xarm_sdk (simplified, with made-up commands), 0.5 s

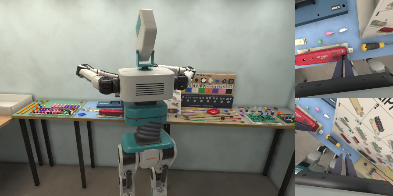R 320 -130 169, 0 0 -100, 27 -96 0, 12. L 358 103 70, -2 -2 -100, -27 -96 2, 7. Base. Camera -1049 264 712, 91 -23 -35, -24 -97 2
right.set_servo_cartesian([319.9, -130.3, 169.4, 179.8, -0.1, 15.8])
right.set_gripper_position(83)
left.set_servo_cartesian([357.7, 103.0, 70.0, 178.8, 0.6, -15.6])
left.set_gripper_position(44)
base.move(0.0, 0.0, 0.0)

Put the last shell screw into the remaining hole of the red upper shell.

right.set_servo_cartesian([319.8, -130.3, 169.1, 179.8, -0.1, 15.8])
left.set_servo_cartesian([357.8, 103.0, 68.6, 178.8, 0.6, -15.6])
left.set_gripper_position(144)
